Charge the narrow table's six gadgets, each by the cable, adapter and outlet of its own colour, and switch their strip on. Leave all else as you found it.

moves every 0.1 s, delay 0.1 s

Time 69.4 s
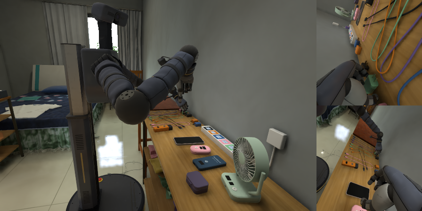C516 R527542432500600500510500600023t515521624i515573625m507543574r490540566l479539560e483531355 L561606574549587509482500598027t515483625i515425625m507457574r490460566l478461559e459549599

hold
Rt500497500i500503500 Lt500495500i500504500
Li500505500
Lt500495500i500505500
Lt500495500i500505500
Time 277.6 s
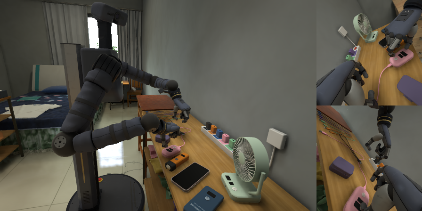C516 R519593426526594522554466577034t516512614i516579611m506544575r490540566l478539560e419574381 L533582462496600493437503578020t517477606i517429607m506457574r490460566l479461559e496540559

R516488547495490503500t501512496i501490499e555511498 L486482548501502500500
R514489550495490504500i501488500e559511504 L485482548501502500500
R510490551495490504500t501510500i501493500e559510511 L485481547501503500500
R506492551495490504500i501495500e555509518 L485481547501503500500
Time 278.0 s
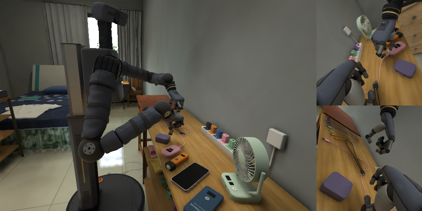C516 R525588449517597518542477588014t517526607i517565608m506544575r490540566l478539560e447580382 L526573485497600494440502580020t517477606i517429607m506457574r490460566l479461559e486533583

R502494552496490504500i501497500e550508525 L486481547501503500500
R497496552496489504500t500500499i500499500e543508530 L486481547501503500500
R492499552496489504500t500502497i501491496m500500498r500500498l500501499e536507533 L485481547501503500500
R485503550496489504500t500499500i500499500m500500499r500501500l500501500e527507534 L485481547501502500500
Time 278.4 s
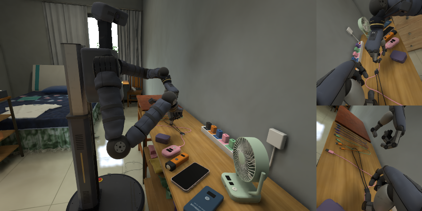C516 R523587471509599513529485595008t517530606i518562607m506544574r490540566l478539559e467584395 L519564505497600496444502583020t517477606i517429607m506457574r490460566l479461559e473527599

R480507548497490505500t501504498i501494498r500500499 L485482547501502500500
R477511545497490505500t502514495i502490495m500500498r500500498l501500498 L486482547501503500500
R474515542497489505500t500501501i499502501m500500501r500500501l501500500 L486481547501503499500
R472518539498489505500r500500501 L486481546501502499500
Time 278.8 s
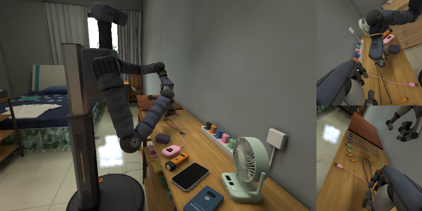C516 R513591490500600508515492599000t519539603i520553604m506544572r490540564l479539558e473586408 L513557526499600497447502585020t517477606i517429607m506457574r490460566l479461559e455521611

R470519537498489505500e496506526 L486482546501502500500
R469520534498490505500e500503520 L486482546501502500500
R471522530498491505500i500501500e505500511 L486481547501502500500
R479522521499493504500e502500506 L486481547501503500500
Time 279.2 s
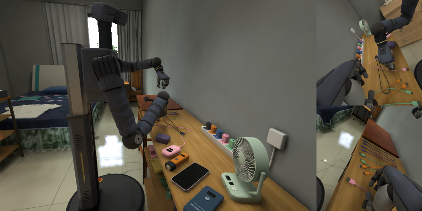C516 R500600505492600503500497600006t517532607i518562608m506544574r490540566l479539559e474587416 L507549546500600498449501586020t517477606i517429607m506457574r490460566l479461559e436516617

R488520511500496502500 L487482545501503500500
R495513504 L489485538501502500500
L491488529501501500500
L495494516
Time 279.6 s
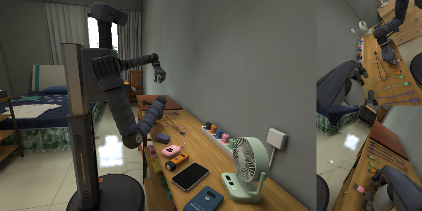C516 R497606508490599502496497600006t517532607i518562608m506544574r490540566l479539559e472588417 L501542562500600499452501588020t517477606i517429607m506457574r490460566l479461559e423512618

L499498505
hold
hold
hold
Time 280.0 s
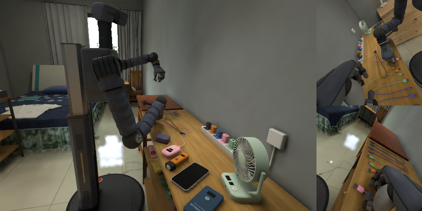C516 R497606508490599503497497600006t517532607i518562608m506544574r490540566l479539559e472588417 L501541564500600499452501588020t517477606i517429607m506457574r490460566l479461559e423512618

hold
R499505499500502500500
R499510498500504500500
R499512498
R500510499
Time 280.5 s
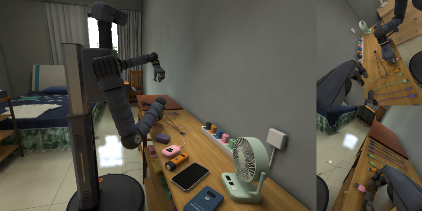C516 R497608508490599503499497600006t517532607i518562608m506544574r490540566l479539559e471588416 L501541564500600500452500588020t517477606i517429607m506457574r490460566l479461559e423512618

R500507500
R500504500
hold
hold
Rt500505500i500495500
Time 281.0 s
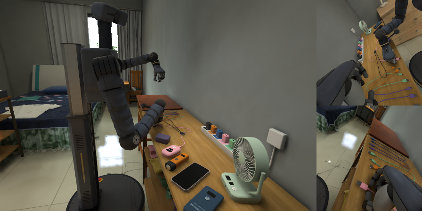C516 R497611507490599503500497600006t517532606i518562608m506544574r490540566l479539559e469588415 L501541563500600500452500588020t517477606i517429607m506457574r490460566l479461559e423512618

hold
hold
Ri501495500
Ri501495500
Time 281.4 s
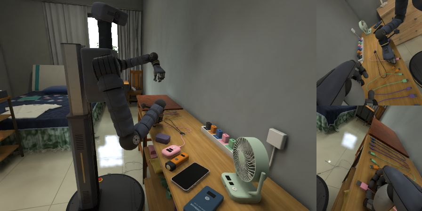C516 R497611507490599503500497600000t517536606i518557608m506544574r490540566l479539559e469588415 L501541564500600500452500588020t517477606i517429607m506457574r490460566l479461559e423512618

Rt500497500
Rt500499500i500499499
Rt500502499i500497498m500500498r500500498l500500499
Rt500504499i500497498m500500497r500500497l500500498
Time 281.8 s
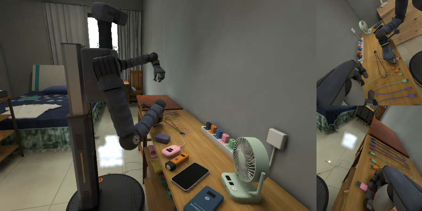C516 R497611507490599503500497600000t517536605i519553607m506544574r490540566l479539559e469588415 L501541564500600500452500588020t517477606i517429607m506457574r490460566l479461559e423512618

Rm500500497
Rm500500497r500500497l500500498
Rr500501498
hold
hold
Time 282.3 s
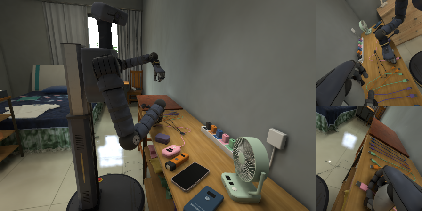C516 R497611507490599503500497600000t517537605i519553607m507544570r490540562l478539557e469588415 L501541564500600500452500588020t517477606i517429607m506457574r490460566l479461559e423512618

hold
hold
R500499500
R500496500
R500491500i501497499
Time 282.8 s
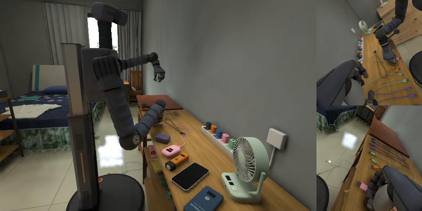C516 R497611507490599503500497600000t517537605i519553607m507544570r490541562l478539556e469588415 L501541564500600500452500588020t517477606i517429607m506457574r490460566l479461559e423512618

R500486501
R500482500
R500479500t501503499i500497499
R500483500e512496501
